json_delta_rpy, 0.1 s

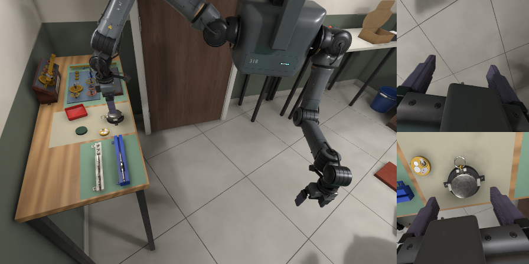R 164 -686 943, 0 -1 -100, -93 -36 0, 94. L 510 206 770, 0 0 -100, 0 -100 0, 94. Camera 926 -332 1566, -70 5 -71, -1 100 9

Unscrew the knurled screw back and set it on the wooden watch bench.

{"right": {"position": {"x": -0.6, "y": 0.1, "z": -12.7}, "rotation": {"roll": -0.1, "pitch": 0.0, "yaw": -2.7}, "grip": 0.77}}
